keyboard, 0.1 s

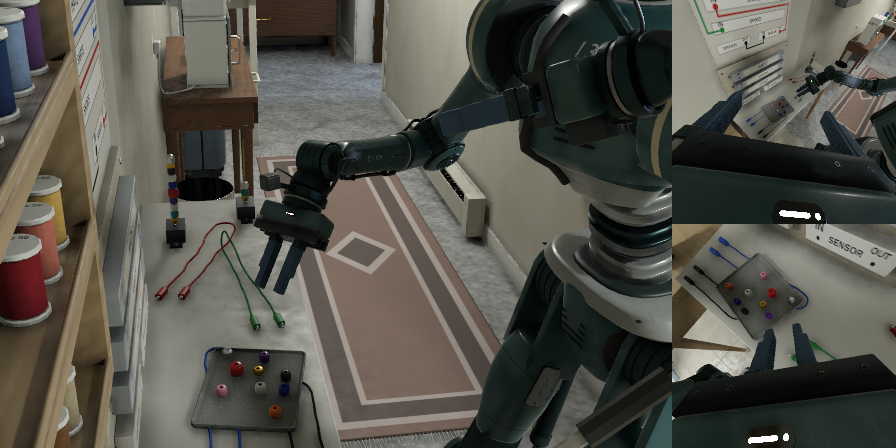R -88 625 1098, -34 74 -58, -86 1 51, 25. L 148 233 731, -68 43 60, 69 9 72, 110. Base. Camera 719, 1 43 90, 100 -2 0

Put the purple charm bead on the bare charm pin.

R> d1 f7 s13 q2
